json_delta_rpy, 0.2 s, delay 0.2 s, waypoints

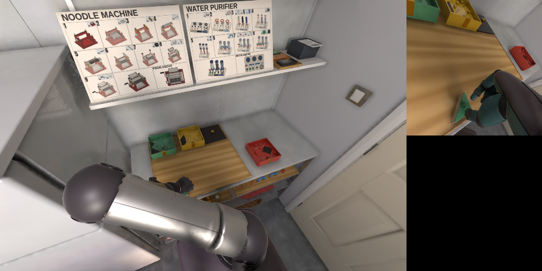R 383 105 886, 0 0 -100, 62 -79 0, 8, tips 15 30 125, 15 63 126, 7 43 74, -10 40 66, -22 39 59. Base. Camera 16 128 1698, 63 -23 -74, -34 -94 0

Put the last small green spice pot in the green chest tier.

{"arm": {"position": {"x": 0.7, "y": 1.9, "z": -18.0}, "rotation": {"roll": -0.3, "pitch": -0.3, "yaw": 0.4}, "grip": 0.00, "thumb": {"thumb_x": 0.1, "thumb_y": 8.2, "thumb_z": 0.0}, "index": {"index_x": 0.4, "index_y": -8.8, "index_z": 0.0}, "middle": {"middle_x": -0.1, "middle_y": 0.1, "middle_z": 0.2}, "ring": {"ring_x": 0.0, "ring_y": -0.2, "ring_z": -0.9}, "little": {"little_x": -0.3, "little_y": 0.0, "little_z": -0.3}}, "base": {"forward": 0.5, "left": 0.3, "turn_left": 0.0}}
